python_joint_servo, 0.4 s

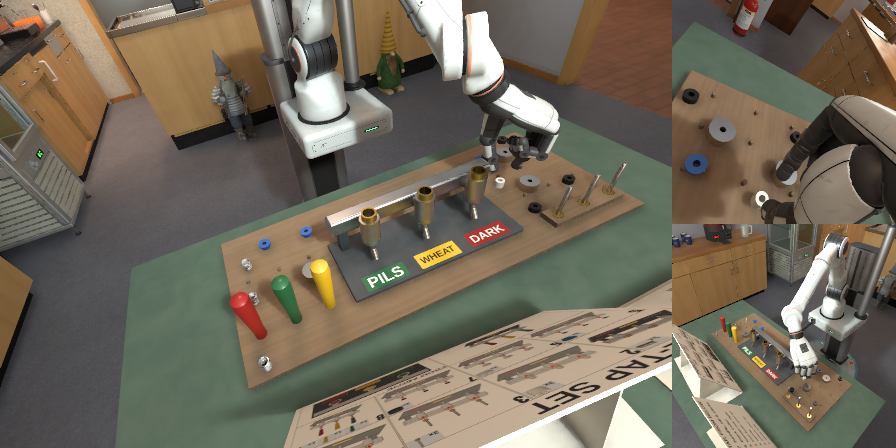R joints -11 22 105 34 53 -109, 590 235 73, 0 0 -100, 29 96 0, 13, tips 22 42 177, 21 91 178, 9 62 106, -14 57 94, -30 55 85. Torso joints 462. Base. Camera 1019 -262 518, -69 16 -70, 36 92 -14
arm.servo_j([-0.192, 0.378, 1.827, 0.597, 0.930, -1.898])
arm.gripper.move(0.013)
arm.move_thumb(0.022, 0.042, 0.177)
arm.move_index(0.021, 0.091, 0.178)
arm.move_middle(0.009, 0.062, 0.106)
arm.move_ring(-0.014, 0.057, 0.094)
arm.move_little(-0.030, 0.055, 0.085)
torso.move(0.462)
base.move(0.000, 0.000, 0.000)

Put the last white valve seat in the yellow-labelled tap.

arm.servo_j([-0.191, 0.386, 1.830, 0.604, 0.923, -1.907])
arm.move_index(0.022, 0.091, 0.178)
